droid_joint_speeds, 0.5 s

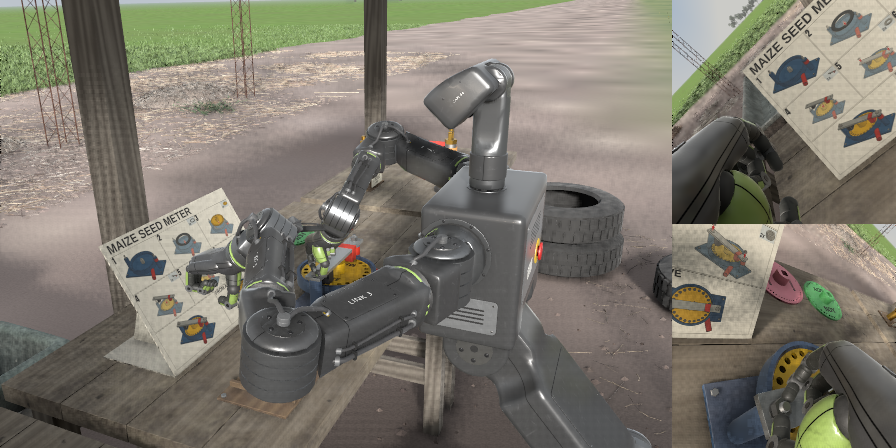R joints 103 23 -110 121 66 -103 140, 427 -116 100, 7 -5 -100, 73 -67 8, 5, tips 17 32 107, 18 60 108, 7 45 62, -10 43 56, -22 42 51. L joints 92 74 -81 135 52 -71 61, 454 251 202, 26 2 -96, -96 9 -26, 15, tips 17 -26 106, 17 -69 108, 6 -43 74, -10 -40 66, -22 -39 60. Torso joints 379. Base. Camera -180 1049 714, 40 -85 -35, -91 -42 -2

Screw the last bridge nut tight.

[0.15, -0.36, -0.20, -0.58, 0.87, -0.07, 0.82, 0.91, -0.003, -0.025, 0.011, -0.005, 0.027, 0.011, 0.000, 0.000, 0.000, 0.000, 0.000, 0.000, 0.000, 0.000, 0.000, 0.00, 0.00, 0.00, 0.01, 0.00, -0.01, 0.01, 0.84, 0.000, 0.000, 0.000, 0.000, 0.000, 0.000, 0.000, 0.000, 0.000, 0.000, 0.000, 0.000, 0.000, 0.000, 0.000, 0.001, 0.000, 0.000, 0.000]
